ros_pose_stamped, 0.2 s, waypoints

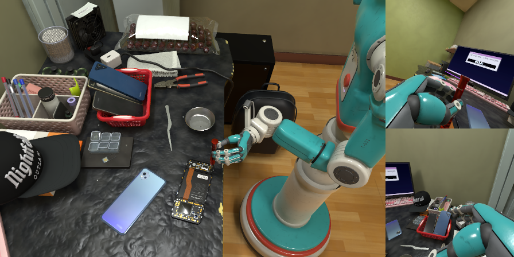R 422 -96 344, -5 79 -61, 99 10 5, 63, tips 10 -8 81, 14 69 82, 3 70 83, -8 70 80, -19 69 68. L 336 232 93, 91 41 -10, 37 -89 -27, 6, tips 13 -26 81, 13 -43 84, 2 -41 84, -8 -38 80, -14 -26 40. Camera 300 585 632, 15 -59 -80, -96 -27 2
right_pose: {position: {x: 0.4222, y: -0.0957, z: 0.3440}, orientation: {x: -0.593, y: -0.674, z: -0.313, w: 0.311}}
right_gripper: {position: 0.0634}
right_thumb: {thumb_x: 0.0098, thumb_y: -0.0076, thumb_z: 0.0813}
right_index: {index_x: 0.0139, index_y: 0.0694, index_z: 0.0821}
right_middle: {middle_x: 0.0026, middle_y: 0.0698, middle_z: 0.0827}
right_ring: {ring_x: -0.0083, ring_y: 0.0701, ring_z: 0.0803}
right_little: {little_x: -0.0186, little_y: 0.0686, little_z: 0.0676}
left_pose: {position: {x: 0.3361, y: 0.2324, z: 0.0931}, orientation: {x: -0.740, y: -0.055, z: -0.630, w: 0.229}}
left_gripper: {position: 0.0058}
left_thumb: {thumb_x: 0.0132, thumb_y: -0.0260, thumb_z: 0.0810}
left_index: {index_x: 0.0134, index_y: -0.0427, index_z: 0.0842}
left_middle: {middle_x: 0.0025, middle_y: -0.0408, middle_z: 0.0835}
left_ring: {ring_x: -0.0084, ring_y: -0.0382, ring_z: 0.0803}
left_little: {little_x: -0.0143, little_y: -0.0258, little_z: 0.0398}

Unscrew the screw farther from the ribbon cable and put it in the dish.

right_pose: {position: {x: 0.4223, y: -0.0958, z: 0.3439}, orientation: {x: -0.592, y: -0.674, z: -0.313, w: 0.311}}
left_pose: {position: {x: 0.3365, y: 0.2326, z: 0.0918}, orientation: {x: -0.735, y: -0.101, z: -0.616, w: 0.266}}
left_gripper: {position: 0.0000}
left_thumb: {thumb_x: 0.0111, thumb_y: -0.0390, thumb_z: 0.0752}
left_index: {index_x: 0.0131, index_y: -0.0315, index_z: 0.0808}
left_middle: {middle_x: 0.0028, middle_y: -0.0350, middle_z: 0.0811}
left_ring: {ring_x: -0.0083, ring_y: -0.0376, ring_z: 0.0802}
left_little: {little_x: -0.0135, little_y: -0.0259, little_z: 0.0395}
